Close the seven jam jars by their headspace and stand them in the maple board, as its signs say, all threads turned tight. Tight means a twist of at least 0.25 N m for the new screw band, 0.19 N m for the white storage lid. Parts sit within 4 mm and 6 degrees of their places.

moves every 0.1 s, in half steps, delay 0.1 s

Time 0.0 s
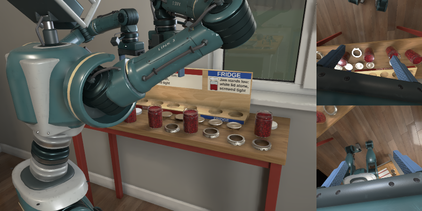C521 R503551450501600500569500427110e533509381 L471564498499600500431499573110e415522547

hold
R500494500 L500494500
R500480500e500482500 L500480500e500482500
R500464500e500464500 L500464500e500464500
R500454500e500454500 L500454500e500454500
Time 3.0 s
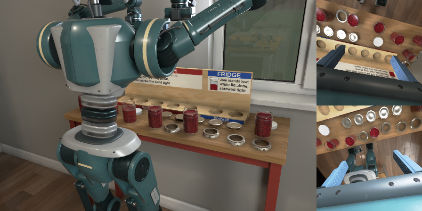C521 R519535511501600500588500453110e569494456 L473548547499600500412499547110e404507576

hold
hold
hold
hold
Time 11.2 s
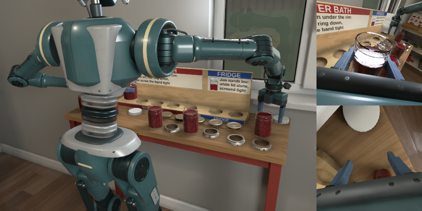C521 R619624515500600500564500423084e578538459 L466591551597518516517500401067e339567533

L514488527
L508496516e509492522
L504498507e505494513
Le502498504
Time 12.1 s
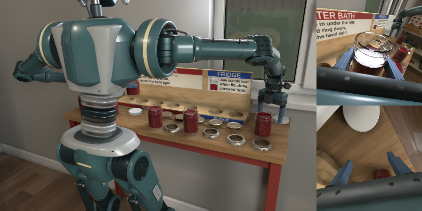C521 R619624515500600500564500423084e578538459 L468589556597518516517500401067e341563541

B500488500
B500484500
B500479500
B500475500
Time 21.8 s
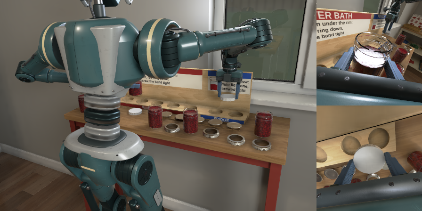C521 R577605539500600500588500453071e579526467 L471589555597517516516500401067e344563540

B500504500
hold
hold
hold
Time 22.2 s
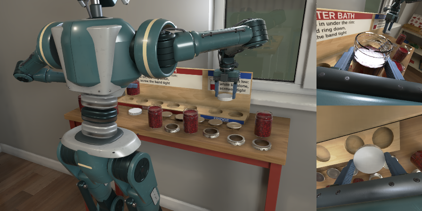C521 R575605540500600500588500453071e577526468 L469589556597518516516500401067e342563541

hold
R489488501500494500500 L508506489500498500500
R474476502500488500500 L516518478
R451464506500478500500 L516544478500496500500
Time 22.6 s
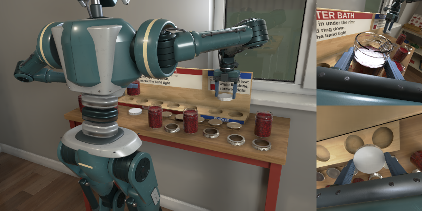C521 R574605540500600500589500454071e577525468 L469590556597518517517500401067e342564542

R428458509500468500500 L514572484500494500500
R402470511500462500500 L510588488500494500500
R387488513500460500500 L507590492500494500500
R380498514500458500500e480488552 L503580494500494500500
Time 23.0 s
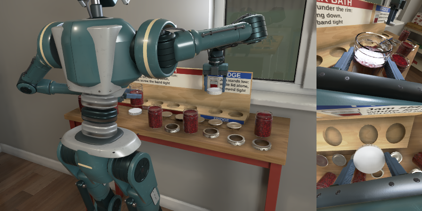C521 R559597542500600500597500475071e576522471 L473604552596518520520500402067e346578533

R379498515501458502500e475486556 L502562495500494500500
R380498512501458502500e471492561 L500540496
R380500512501458502500e465496566 L501522497
R380502514501458502500 L500508500
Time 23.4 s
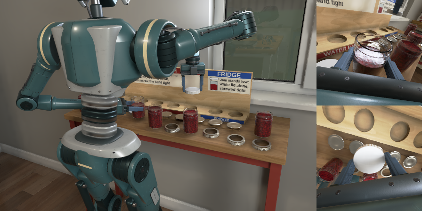C521 R532597544501600500600499506071e570520483 L473618550596518524524500403067e351590516

R380500514500460500500
R380498514500460500500
R380498514501458502500
R380500514501458502500e428502570
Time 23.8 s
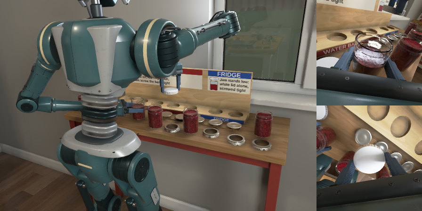C521 R506597547501600500593499537071e559520499 L473620550596518524524500403067e352590514

R380500514501458502500e418504568
R385502514501460502500e418506559
R393506512501464502500
R419512509501470502500
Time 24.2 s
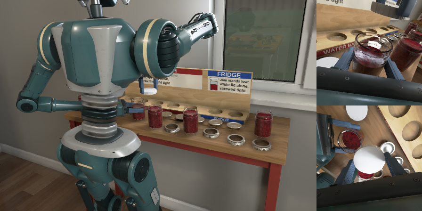C521 R480597550500600500577500564071e543521513 L473619550596518524524500403067e351591514

R446518506500478500500
R470518503500486500500
R483514502500492500500
R494506501
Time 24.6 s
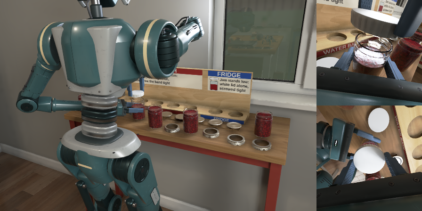C521 R466601551501600500564500577071e532524519 L473619550596518524524500403067e351591515

hold
R500500500
hold
hold
R504504498
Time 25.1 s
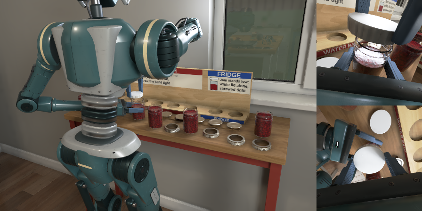C521 R465602552500600500563500577071e531525520 L473619550596518524524500403067e351591515

R506508499
R506510499
R505508497
R505508497
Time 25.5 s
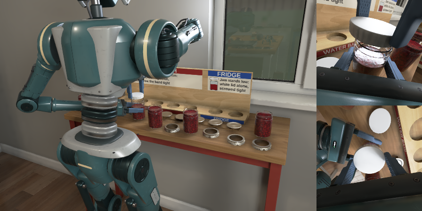C521 R467603551500600500563500577071e531525520 L473619550596518524524500403067e351591515

R505510497
R504510498
R502510499
R502510499
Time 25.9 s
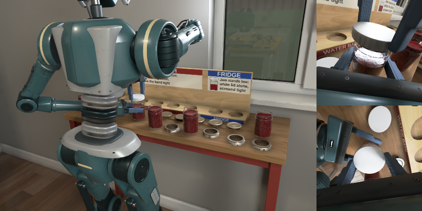C521 R467605551500600500563500577071e532526519 L473619550596518524524500403067e351591515

R500510500
R500508500
R499508498500502500500
R499506498500524500500
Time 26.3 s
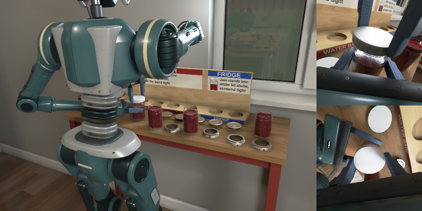C521 R468607551500600500563500577071e532528520 L473619550596518524524500403068e351591515

R500504500500552500500
R500502500500580500500
R500502500500600500500
R500504500499610498500
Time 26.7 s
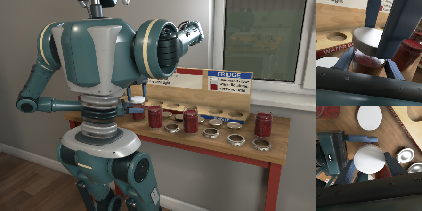C521 R468608551500600500594500533071e532528520 L473620550596518524524500403067e351591515

R500504500499612498500e498494501
R500504500499612498500 Le503500496
R500504500499612498500
R500504500500614500500e494490501
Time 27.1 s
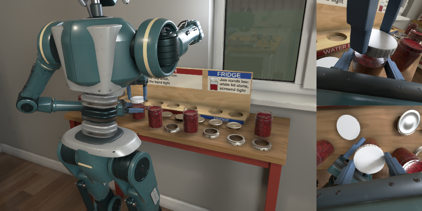C521 R468608551500600500592500462071e532527520 L473620550596518524524499403067e352591513

R500502500500614500500
R499504498499612498500
R499502498499612498500
R499504498499612498500
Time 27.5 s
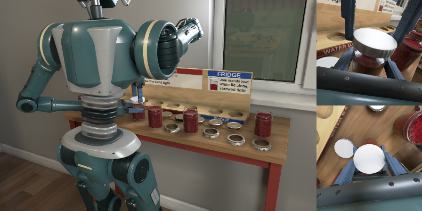C521 R468608551500600500533500406071e531525520 L473620550596518524524499403067e351591515

R499504498500612500500
R499504498498614501500
R499504498498614501500
R500504500497612499500
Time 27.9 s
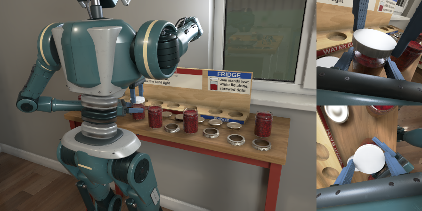C521 R468608551500600500452500412071e531524520 L473620550595518524524499403067e351591515

R497504499497612499500
R497502499499614498500
R497502499500614500500e492486502
R497504499498612501500
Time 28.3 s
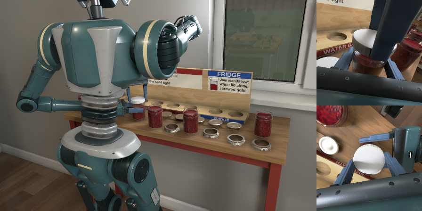C521 R468609551501600500401501488071e529521520 L473620550596518524524500403067e351591515

R497504499498612501500
R497504499498612501500
R497502499500612500500
R497502499499612498500e488486502
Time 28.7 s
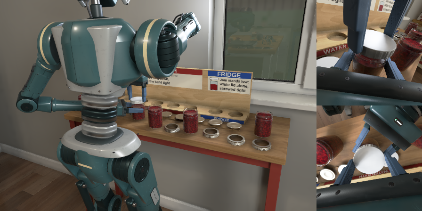C521 R468609551500600500418500557071e528520520 L473620550595518524524500403067e351590514

R498504501498614501500
R498504501498614501500
R498504501500610500500
R497502499500580500500
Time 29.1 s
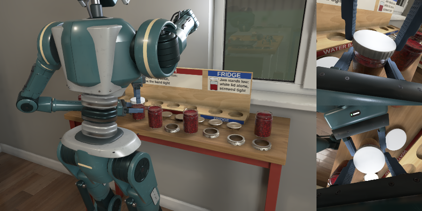C521 R468609551500600500487500599071e526517520 L473620550596518524524500403067e352591514

R497502499500542500510
R497504499500518500508
hold
R500500500
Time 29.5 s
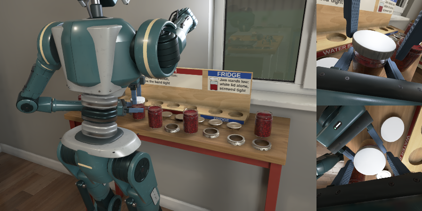C521 R468610551500600500517500599079e525516521 L474619550596517524524500403067e352591514

R500498500500496500500
R500498500500468500500
R500500500501432502500
R500500500501412502500
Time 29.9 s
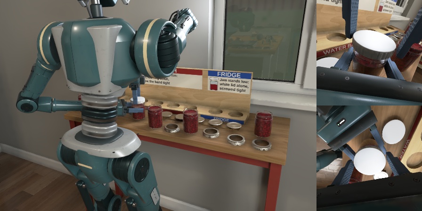C521 R467609551500600500500500600079e525516521 L473619550596518524524500403067e352591514

R502500499500406500500
R502500499500406500500e504508500
R500500500501408502482
R500500500501438502500
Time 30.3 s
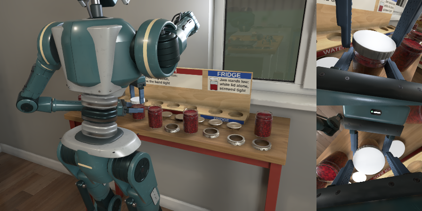C521 R468609551500600500436500577079e527519521 L473619550596518524524500403067e352591514

R502500499500476500500
R500500500
R498500501502502499500
R498500501500532500500
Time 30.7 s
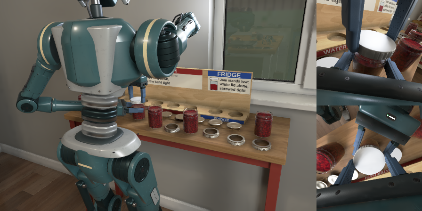C521 R468609551500600500423500563070e528520520 L473619550596518524524500403067e352591514

R498500501500570500500
R498500501500570500500
R500500500500548500500
R500500500500530500500
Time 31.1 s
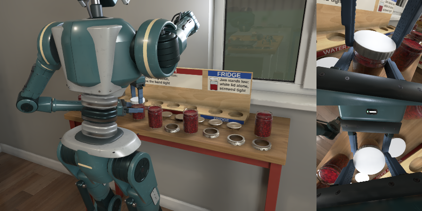C521 R468609551500600500454500589070e527518520 L473619550596518523524500403067e352591514

R500500500500520500500
R498500501500512500500
hold
hold
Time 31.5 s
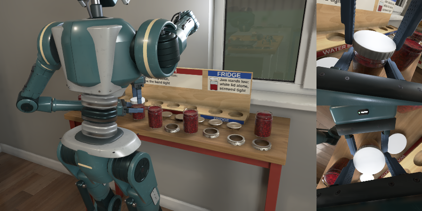C521 R468609551500600500464500593070e527518521 L473619550596518523523500403067e352591514

L502500499500496500515
hold
hold
hold
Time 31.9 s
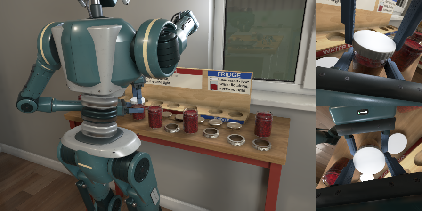C521 R468610551500600500464500593070e527518521 L474619550596518523524499403067e352591514

hold
L498502501
hold
R502484499
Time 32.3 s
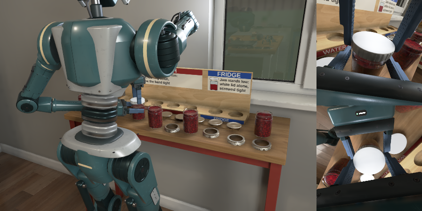C521 R467610551500600500465500594070e527518521 L474619550595517524525500403082e352591514

R504466500500498500500 L500500500
R520442499500480500500 L500486500
R539422493501456502500 L498468501500500500506
R560414493501436502500 L487442505
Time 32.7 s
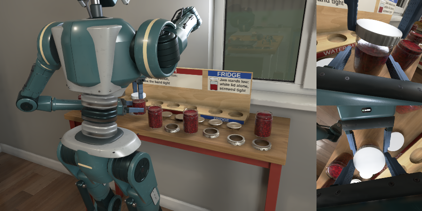C521 R470601550500600500455500590070e529514519 L473617550595517524525500403082e351590515

R571418489499424503500 L469422510
R576424489498420501500 L445432520
R571428489498424501500 L426454528502498499500
R567432489498426501500 L414474530e456474404
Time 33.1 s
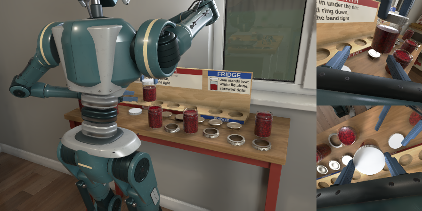C521 R486584548499600498415500552070e544508509 L465603554595518525525500403088e342577526

R567436489498428501500 L404490533e466482393
R572442491498426501500 L398498538500496500500e478486399
R585456489498422501500e547498448 L389504543e487486412
R597470487498416501500e551506443 L391508542502496499500e494486429
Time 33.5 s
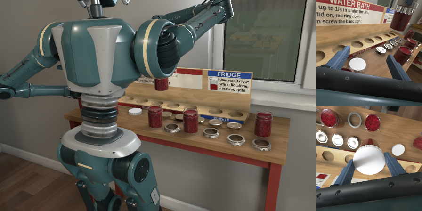C521 R501571546500600496400500500070e555506498 L443601561595518527527500404088e334571506

R607486484500414500500e550516441 L411516534e506502447
R610496485499416498500e548522441 L438522524500496500500e510514463
R611500486499416498500e541522442 L463522515e509514479
R609498487499416498500e535520443 L479516507e506508490
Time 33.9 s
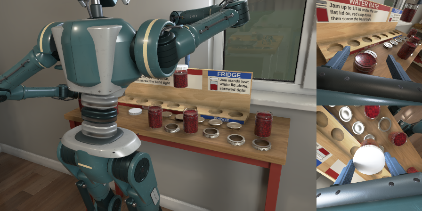C521 R524568543503600496420500441070e566509486 L427604568594518529529500404088e334571494

R608498486499416498500e531518443 L490508503e503504496
R608502486498416496500e527520445 L496502502e500500500
R604512488498416496500e524520447
R598526489499414498500
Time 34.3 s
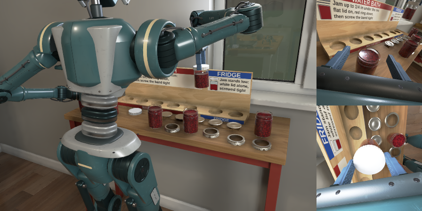C521 R551570540508600498478500403070e574515470 L425606569594518529529500404088e335572493

R590548491501414497500
R581566491501416497500
R575572492501416497500
R572572491501418497500
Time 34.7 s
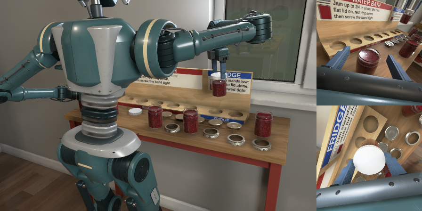C521 R568581538509600503532500405070e577521463 L425606569594518529529500404088e335572493

R570570492504420498500
R566566492502426499500e504520478
R551550493501440497500
R537534496501458497500
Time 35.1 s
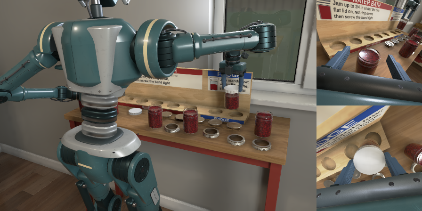C521 R583596537507599509578500438070e579528457 L425606568594518529529500404088e335572493

R521518498502474499500
R511508499502484499500
hold
R500498500
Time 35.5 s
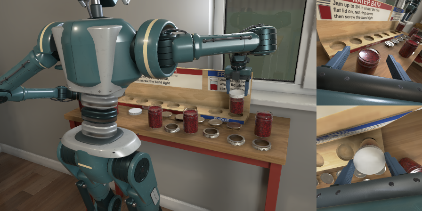C521 R587601536506599511588500453070e579530456 L425606568594518529529500404088e335572493

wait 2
R498498501
R499502503
R500504504
R499506507
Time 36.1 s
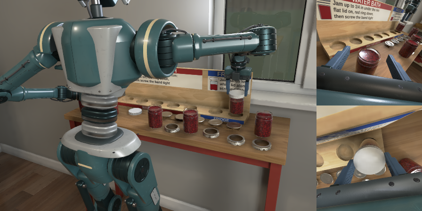C521 R587601536506599511588500453070e579530456 L425606569594518529529500404088e335572493

R498506505
R498506501
R501504497
R500504496
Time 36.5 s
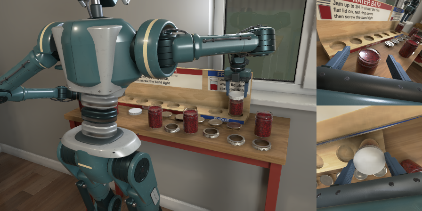C521 R587603537506599511588500453070e579531458 L425606569594518529529500404088e335572493

R498502496
R495500496498500501500
R498500496497500504500
R500502500496500505500
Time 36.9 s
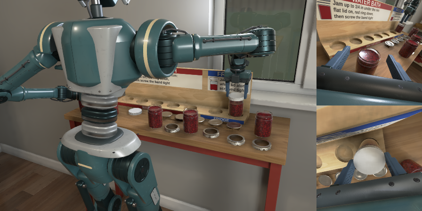C521 R587604537506599510588500453070e579531457 L425606569594518529529500404088e335572493

R500502504493500504500
R501504506491500505500
R501506506491500505500
R502506504493500504500
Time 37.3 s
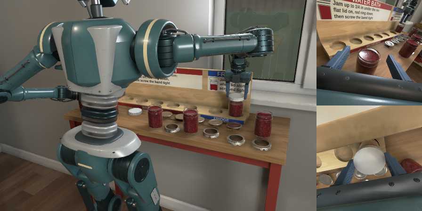C521 R587606538502600505588500453070e578532462 L425606569594518529529500404088e335572493

R502504504495500503500
R501504506495500503500
R501506506
R502508504498500501511
